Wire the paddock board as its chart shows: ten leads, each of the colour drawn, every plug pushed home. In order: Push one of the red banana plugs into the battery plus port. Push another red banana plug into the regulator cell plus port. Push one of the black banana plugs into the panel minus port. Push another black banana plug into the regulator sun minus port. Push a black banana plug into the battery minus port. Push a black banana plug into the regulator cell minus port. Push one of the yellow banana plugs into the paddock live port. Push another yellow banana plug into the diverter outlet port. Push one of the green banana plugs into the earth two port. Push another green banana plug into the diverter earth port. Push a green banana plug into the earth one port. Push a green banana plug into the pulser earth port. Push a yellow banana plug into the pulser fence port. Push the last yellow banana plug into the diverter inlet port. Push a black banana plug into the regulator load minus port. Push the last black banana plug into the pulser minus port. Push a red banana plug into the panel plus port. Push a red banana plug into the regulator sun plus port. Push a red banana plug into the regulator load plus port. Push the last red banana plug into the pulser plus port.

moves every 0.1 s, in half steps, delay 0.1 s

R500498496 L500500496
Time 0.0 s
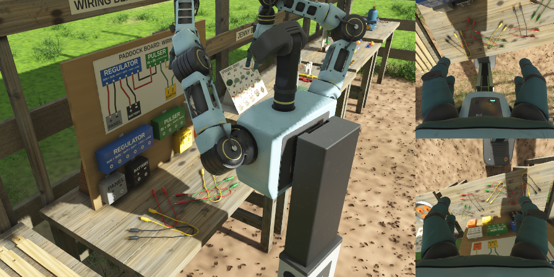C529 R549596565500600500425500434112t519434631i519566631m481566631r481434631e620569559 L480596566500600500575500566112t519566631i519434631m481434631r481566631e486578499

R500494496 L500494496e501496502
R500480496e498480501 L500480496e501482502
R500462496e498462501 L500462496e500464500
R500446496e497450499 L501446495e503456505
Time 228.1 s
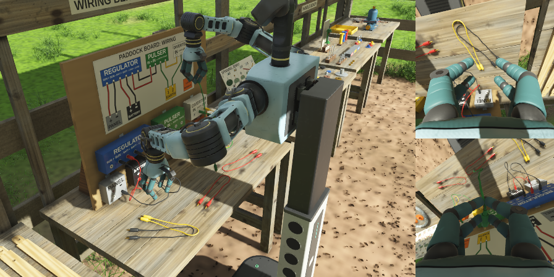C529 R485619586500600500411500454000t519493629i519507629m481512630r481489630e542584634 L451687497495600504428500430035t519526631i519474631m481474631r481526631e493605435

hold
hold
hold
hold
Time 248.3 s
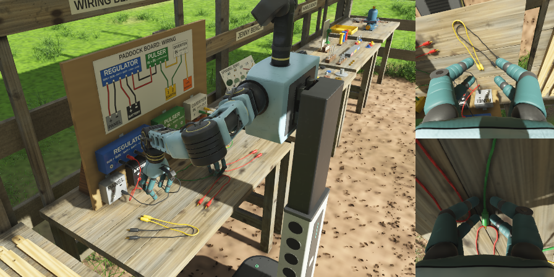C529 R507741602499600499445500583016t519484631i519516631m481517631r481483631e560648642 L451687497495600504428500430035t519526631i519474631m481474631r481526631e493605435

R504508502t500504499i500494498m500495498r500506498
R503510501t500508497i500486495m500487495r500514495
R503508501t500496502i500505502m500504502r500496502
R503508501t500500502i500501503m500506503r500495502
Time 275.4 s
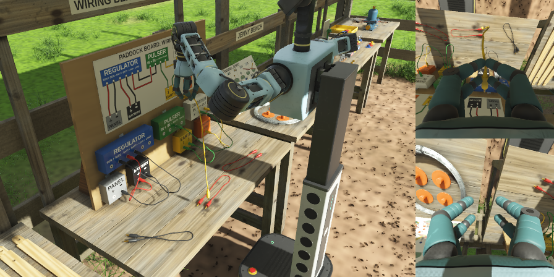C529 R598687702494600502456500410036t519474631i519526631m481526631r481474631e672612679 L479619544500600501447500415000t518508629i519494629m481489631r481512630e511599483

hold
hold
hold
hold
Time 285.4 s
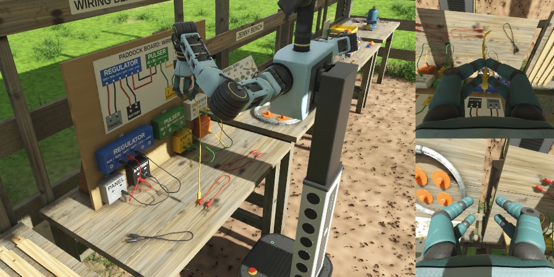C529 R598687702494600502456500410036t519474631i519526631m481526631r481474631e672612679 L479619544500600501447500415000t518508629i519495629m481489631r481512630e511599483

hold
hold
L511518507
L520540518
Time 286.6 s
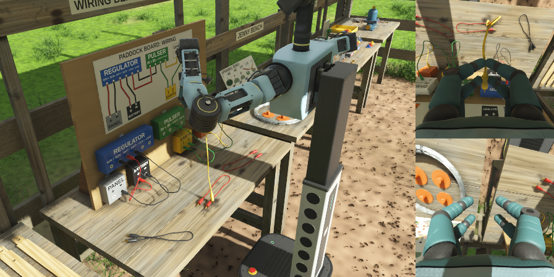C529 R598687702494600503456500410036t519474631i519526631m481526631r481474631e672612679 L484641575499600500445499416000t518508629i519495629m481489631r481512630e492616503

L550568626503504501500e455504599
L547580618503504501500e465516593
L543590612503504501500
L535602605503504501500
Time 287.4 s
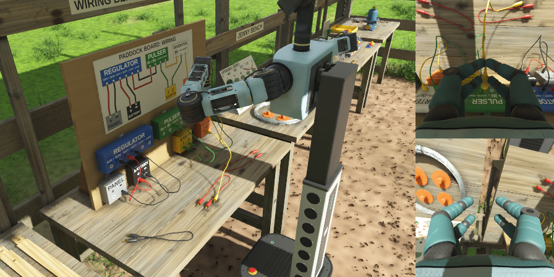C529 R598687702494600502456500410036t519474631i519526631m481526631r481474631e672612679 L494672612498600499442499418000t518508629i519495629m481489631r481512630e484628537

L472612594
L455598585503502501500
L445580575
L442556558
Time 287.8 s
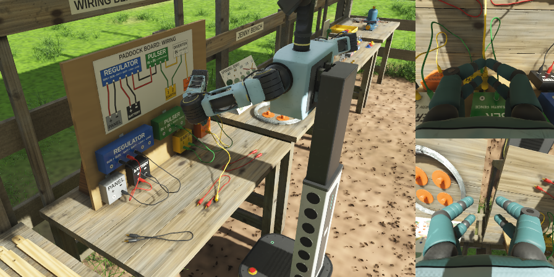C529 R598687702494600502456500410036t519474631i519526631m481526631r481474631e672612679 L488689628499600500441499419000t518508629i519495629m481489631r481512630e487634551

L447536541
L464518522
hold
hold
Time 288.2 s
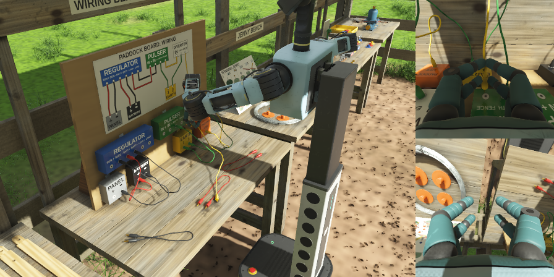C529 R598687702494600502456499410036t519474631i519526631m481526631r481474631e672612679 L481694634498600500441499419000t518508629i519495629m481489631r481512630e488635557

hold
hold
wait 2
L498500497
hold
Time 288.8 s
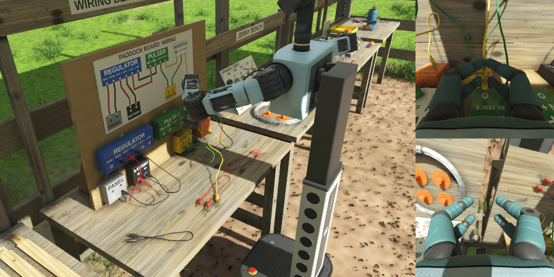C529 R598687702494600502456499410036t519474631i519526631m481526631r481474631e672612679 L481694633498600501441500419000t518508629i519495629m481489631r481512630e488635556

hold
L500500496
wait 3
L499498498
L497498502501498502500
L493498504
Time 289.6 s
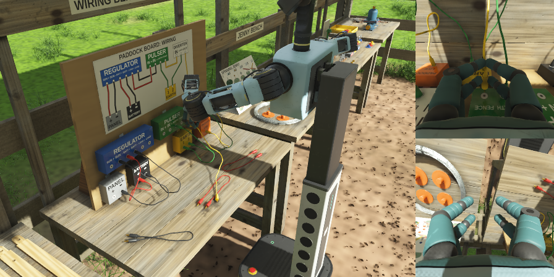C529 R598687702494600502456499410036t519474631i519526631m481526631r481474631e672612679 L480694633498600501442500419000t518508629i519495629m481489631r481512630e488635557

L491498505
L489498504
L490498506
L491500505
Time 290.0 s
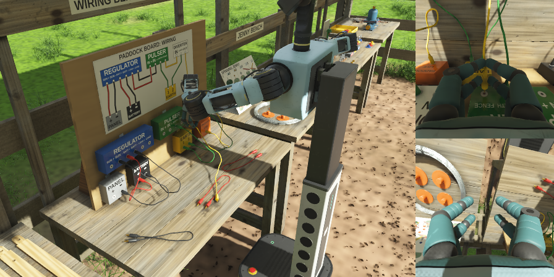C529 R598687702494600502456499410036t519474631i519526631m481526631r481474631e672612679 L479694635498600501442499418000t518508629i519495629m481489631r481512630e489635558

L491500505
hold
L496498500
hold
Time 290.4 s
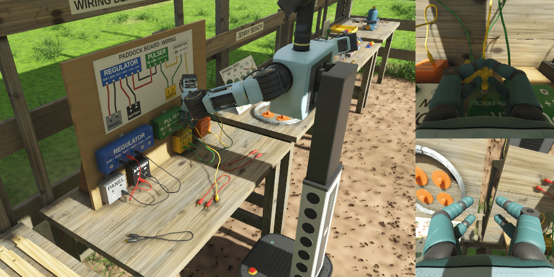C529 R598687702494600502456499410036t519474631i519526631m481526631r481474631e672612679 L477694636498600501442499418000t518508629i519495629m481489631r481512630e489635559

hold
hold
L497500499t500481489i500527481m500533478r500466479
L492500502t500480488i500528480m500535477r500465478
L488498503t500479488r500465477
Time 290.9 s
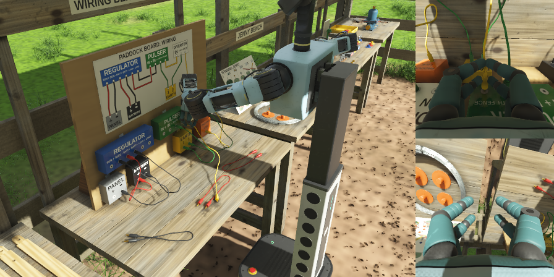C529 R598687702494600502456499410036t519474631i519526631m481526631r481474631e672612679 L477694636498600501442499418000t518508629i519495629m481489631r481512630e489635560

L486498504
L485500506r500465477
L485502506501500502500
L484500508
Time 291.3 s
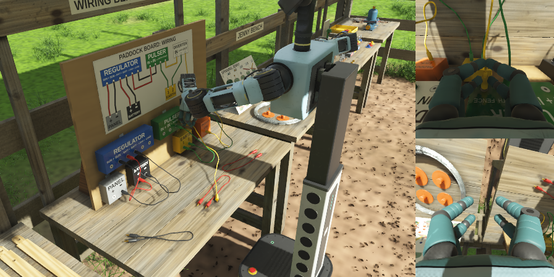C529 R598687702494600502456499410036t519474631i519526631m481526631r481474631e672612679 L475694637498600501442499419000t518508629i519495629m481489631r481512630e490634561

L482500509
L478500511
L476502514
L480502510t500480488
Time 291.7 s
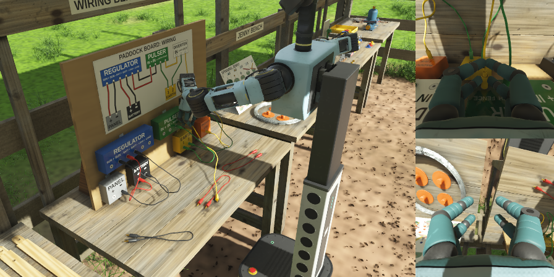C529 R598686702494600503456500410036t519474631i519526631m481526631r481474631e672612679 L474694638498600501442499419000t518508629i519495629m481489631r481512630e490634563

hold
hold
L480502510r500466478
hold
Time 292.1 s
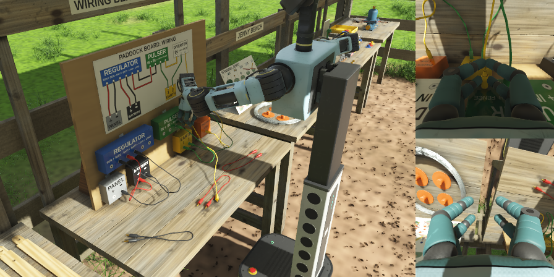C529 R599686701493600503456500410036t519474631i519526631m481526631r481474631e672612679 L474694638498600501442499419000t518508629i519495629m481489631r481511630e490634563

hold
L495500499t500482490i500525483m500531480r500469481
L504498491t500486493i500520488m500527485r500474486
L506498490t500498498i500505497m500511494r500489495
L509492488t500509501i500490501m500496499r500505500
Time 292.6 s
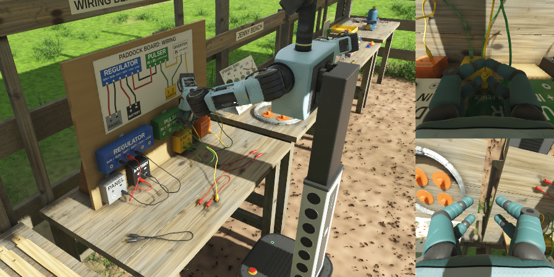C529 R598687702494600502456499410036t519474631i519526631m481526631r481474631e672612679 L474694638497600501442499419000t518508629i519495629m481489631r481511630e489634561

L521478480t500511502i500485503m500492500r500509501
L536462467502498499500t500511502i500484503m500492500r500510501
L558462445502482499500t500505501i500491502r500506501
L572476422499460498500t500505500i500493500m500494500r500506500
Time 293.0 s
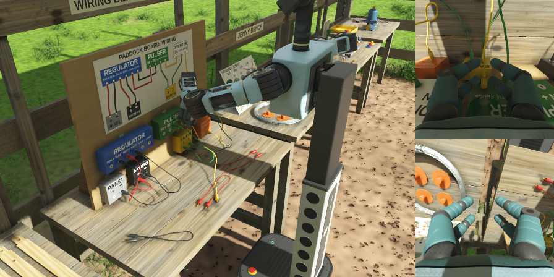C529 R598687702494600502456499410036t519474631i519526631m481526631r481474631e672612679 L480689633497600502444500417023t519520631i519480631m481481631r481520631e487634555

L572504401499438498500t500506500i500494500m500493500r500506500
L560532390498422497500
L549548387498410497500
L543554388498404497500m500499500
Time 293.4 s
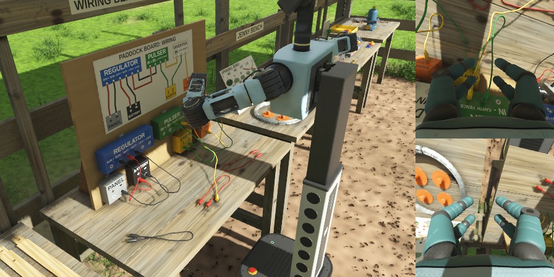C529 R598687702494600502456499410036t519474631i519526631m481526631r481474631e672612679 L491692616497600501482500402034t519525631i519475631m481474631r481525631e488639539

L540554392499400498500i500499500r500501500e515518405
L535552395499398498500
L532552397501398497500
L529552396501398497500
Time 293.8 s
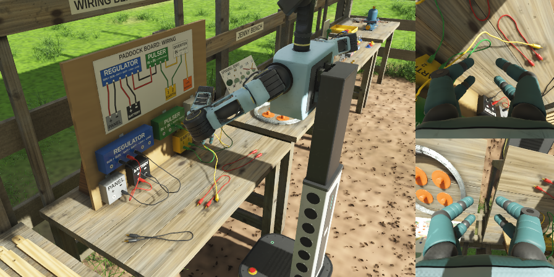C529 R598687702494600502456499410036t519474631i519526631m481526631r481474631e672612679 L497701598498600499541500409035t519526631i519474631m481474631r481526631e491641523

L527552393501398497500
L525552390501400497500
L526554384499402498500
L525556382499408498500
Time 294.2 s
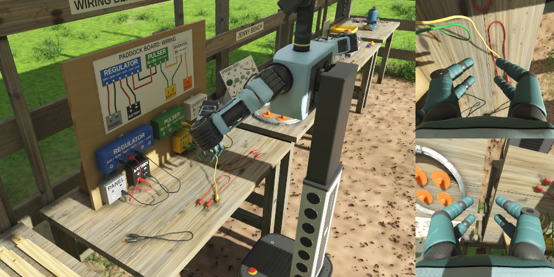C529 R598687702494600502456499410036t519474631i519526631m481526631r481474631e672612679 L501709582499600500582500442035t519526631i519474631m481474631r481526631e497639506

L526560387500418500500
L523564398500432500500
L515566428500452500500
L509562460500470500500
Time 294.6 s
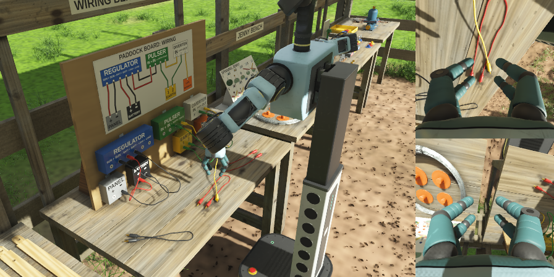C529 R598687702494600502456499410036t519474631i519526631m481526631r481474631e672612679 L506720564500600499599500486035t519526631i519474631m481474631r481526631e503633495

L504542484
hold
L501506497
hold
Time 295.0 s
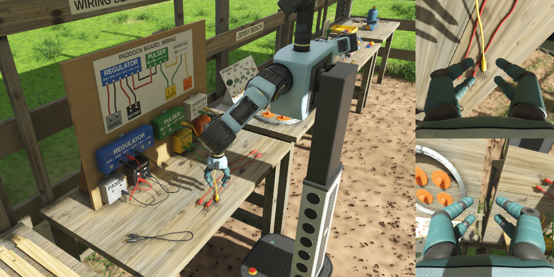C529 R598687702494600502456500410036t519474631i519526631m481526631r481474631e672612679 L506727561500600499600500495035t519526631i519474631m481474631r481526631e504634494

hold
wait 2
L501498502
hold
hold
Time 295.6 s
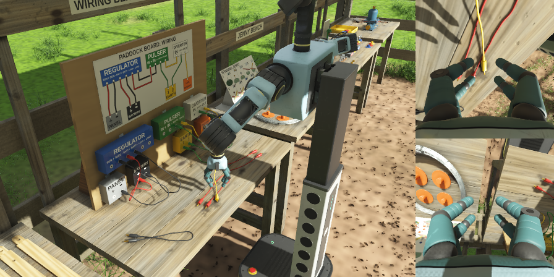C529 R598687702494600502456500410036t519474631i519526631m481526631r481474631e672612679 L506727561500600499600500495035t519526631i519474631m481474631r481526631e504635495

hold
hold
L501512490503498498500t500495500i500505500m500510500r500495500
L500524481506496499500
L499540475509494499500t500495500i500505500m500505500r500495500
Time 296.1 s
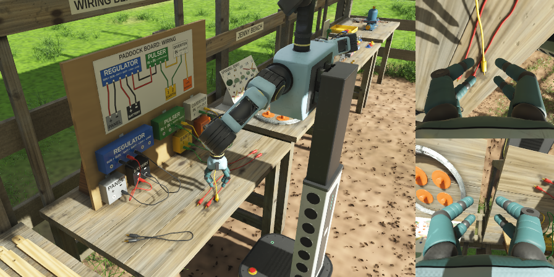C529 R598687702494600502456499410036t519474631i519526631m481526631r481474631e672612679 L506729560501600501600499496029t519522631i519477631m481480631r481523631e504634494

L498548478512494500500t500494500i500505500m500504500r500495500
L500550484510496501500i500505500r500495500
L499548491507498500500t500498499i500504499m500503499r500497499
L500540496t500492497i500513496m500513496r500487496
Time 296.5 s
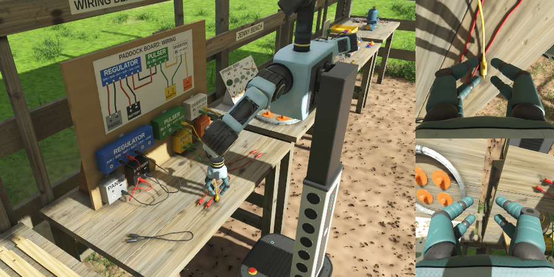C529 R598687702494600502456500410036t519474631i519526631m481526631r481474631e672612679 L506738557500600506600500499017t519517631i519483631m481484631r481517631e505635493

L502534499t500499500i500502500m500500501r500498500
L502522508i500499501m500498501
L502510515
L502502522m500496501
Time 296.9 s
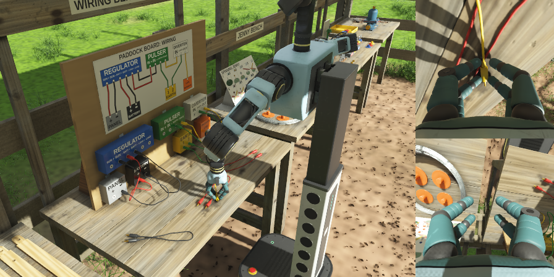C529 R598687702494600502456500410036t519474631i519526631m481526631r481474631e672612679 L506742559500600507600500499014t519515631i519485631m481485631r481515631e506639495

L501500521m500498500
L500502516m500499500
L501504509e495504508
hold
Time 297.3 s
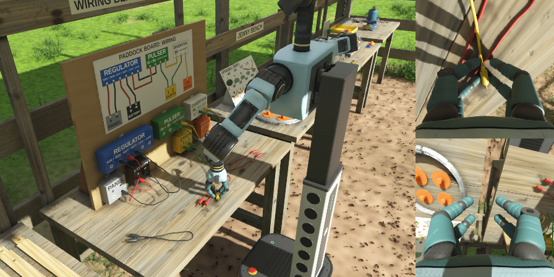C529 R598687702494600502456500410036t519474631i519526631m481526631r481474631e672612679 L506742561500600506600500499015t519516631i519484631m481484631r481515631e505641497

L500504500t500495500i500505500m500504500r500496500
L502506499502500499500
Lt500495500i500505500m500504500r500496500
L502508499i500503500m500504500r500496500
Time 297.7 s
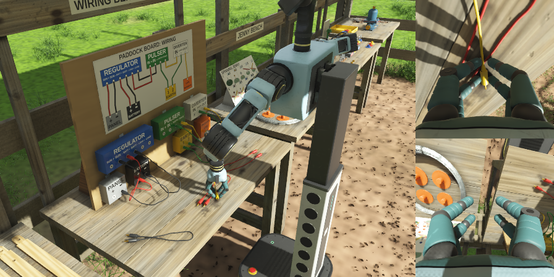C529 R598687702494600502456499410036t519474631i519526631m481526631r481474631e672612679 L506742562500600506600500499006t519511631i519488631m481485631r481514631e505641497

Lt500499500m500501500r500499500
L502510499t500495498i500509497m500509497r500491497
Lt500489495i500518491m500519492r500482492
Lt500483491i500525485m500527486r500473486
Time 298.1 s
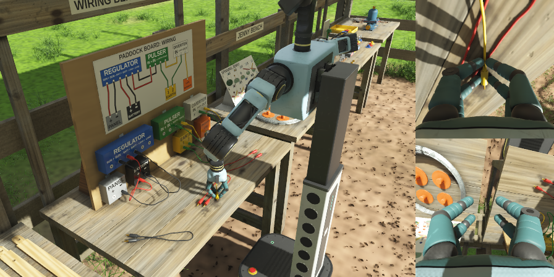C529 R598687702494600502456499410036t519474631i519526631m481526631r481474631e672612679 L506742562500600506600500499000t519508630i519492630m481487630r481512630e505641497

L499510498i500525484m500527485r500472485
Lt500484491
Lm500526486
hold
Li500524485
L499502498
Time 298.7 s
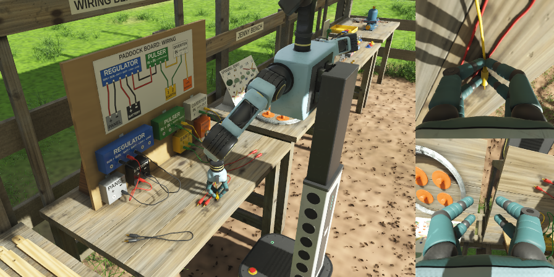C529 R598687702494600502456499410036t519474631i519526631m481526631r481474631e672612679 L506742562501600506600499499000t519507630i519493630m481488630r481512630e505641497

L502484499501502502500
L503460501498506501500
L503436510498510501500
L502424515498512501500
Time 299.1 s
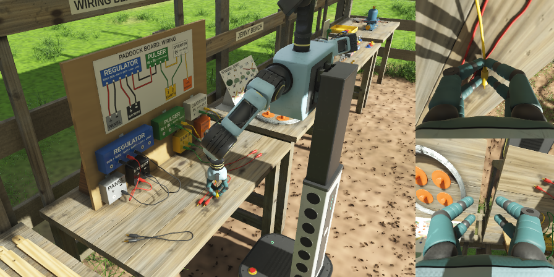C529 R598687702494600502456500410036t519474631i519526631m481526631r481474631e672612679 L506737562500600505600500496000t519507630i519493630m481488630r481511630e504639496

L502428522498510501500
L501442521497508499500
L501466513
hold
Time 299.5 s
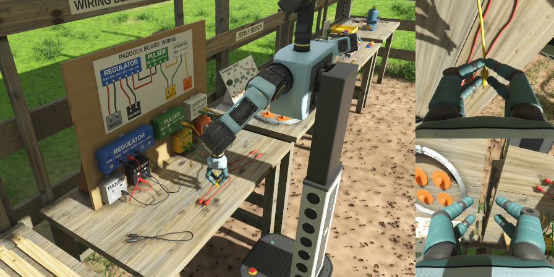C529 R598687702494600502456500410036t519474631i519526631m481526631r481474631e672612679 L506726566500600504600500491000t519507630i519493630m481488630r481511630e503636496

hold
hold
L502480511501510502500
L502456527501520502500
L505426548500538500500
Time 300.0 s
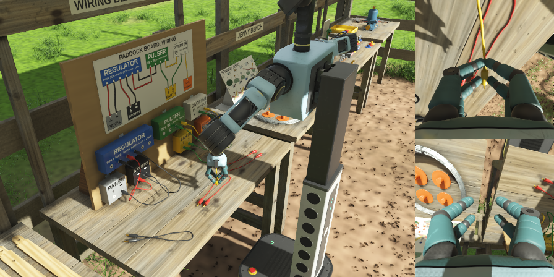C529 R598687702494600502456500410036t519474631i519526631m481526631r481474631e672612679 L506724567500600504599500488000t519507630i519493630m481488630r481511630e502635496

L509408562498552501500
L514398578498568501500
L519398586497580502500e462524574
L522406596497588502500
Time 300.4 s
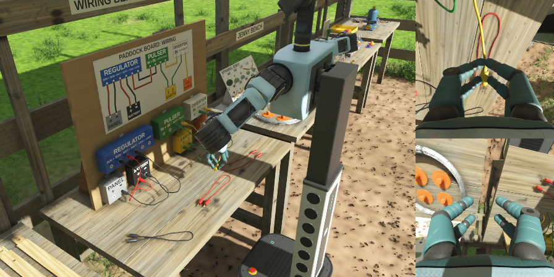C529 R598687702494600502456500410036t519474631i519526631m481526631r481474631e672612679 L507709578501600503590501457000t519507630i519494630m481488630r481511630e498638504

L523416601497594502500
L525428604498596501500
L526438606498596501500
L525448608499596503500
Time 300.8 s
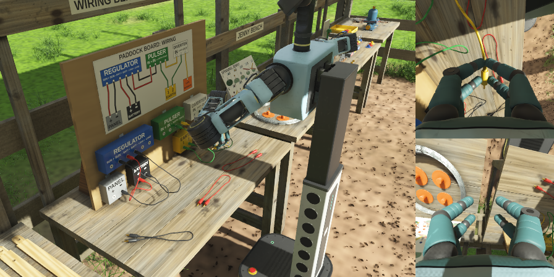C529 R598687702494600502456500410036t519474631i519526631m481526631r481474631e672612679 L511695596501600501554500416000t519507630i519494629m481488630r481511630e491643524

L522456610500596504500
L515468615500594504500
L508478619502592503500
L498492622502590503500
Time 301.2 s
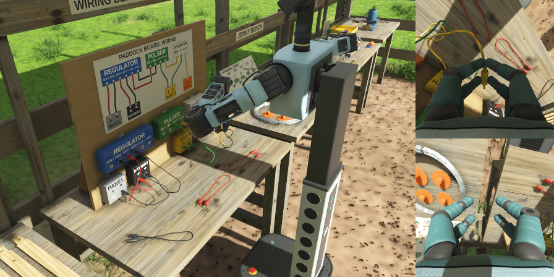C529 R598687702494600502456500410036t519474631i519526631m481526631r481474631e672612679 L514688618499600500493500400000t519507630i519494629m481488630r481511630e490642546

L488504628502586503500
L470516630504576502500
L451524629504564502500
L432528615504542502500
